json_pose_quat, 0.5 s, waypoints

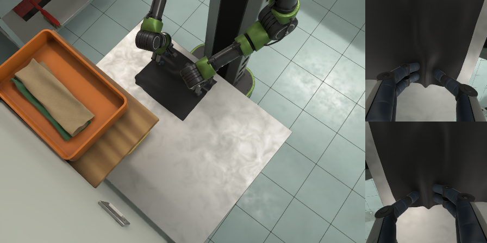R 269 -110 838, 2 0 -100, 100 1 2, 27, tips 0 -23 145, 12 21 147, -12 21 146. L 266 112 837, 2 0 -100, -100 -1 -2, 27, tips 0 23 145, 12 -21 146, -12 -21 146. Base. Camera 726 415 2141, -21 -19 -96, -66 75 0
{"right": {"position": [0.269, -0.110, 0.838], "rotation": [0.006, 0.703, 0.711, 0.008], "gripper": 0.027, "thumb": [0.000, -0.023, 0.145], "index": [0.012, 0.021, 0.147], "middle": [-0.012, 0.021, 0.146]}, "left": {"position": [0.266, 0.112, 0.837], "rotation": [0.006, -0.709, 0.705, -0.005], "gripper": 0.027, "thumb": [0.000, 0.023, 0.145], "index": [0.012, -0.021, 0.146], "middle": [-0.012, -0.021, 0.146]}, "base": [0.000, 0.000, 0.000]}

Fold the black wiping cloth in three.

{"right": {"position": [0.277, -0.111, 0.837], "rotation": [0.008, 0.703, 0.711, 0.009], "gripper": 0.011, "thumb": [0.000, -0.015, 0.146], "index": [0.012, 0.012, 0.147], "middle": [-0.012, 0.012, 0.146]}, "left": {"position": [0.273, 0.113, 0.836], "rotation": [0.007, -0.709, 0.705, -0.006], "gripper": 0.012, "thumb": [0.000, 0.016, 0.145], "index": [0.012, -0.012, 0.146], "middle": [-0.012, -0.013, 0.146]}}
